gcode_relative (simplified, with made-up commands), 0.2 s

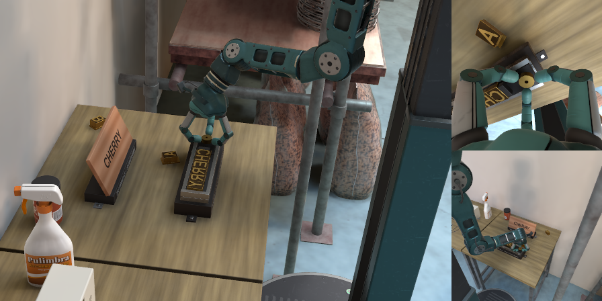R 373 -89 808, 0 0 -100, -88 -48 0, 31, tips 0 -24 136, 21 12 136, -21 12 137. Camera 227 1406 1791, 5 -83 -56, -99 -11 6

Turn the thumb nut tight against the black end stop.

G91 G1 X0.5 Y0.2 Z-0.3 A-0.1 B0.1 C23.9 S32.1
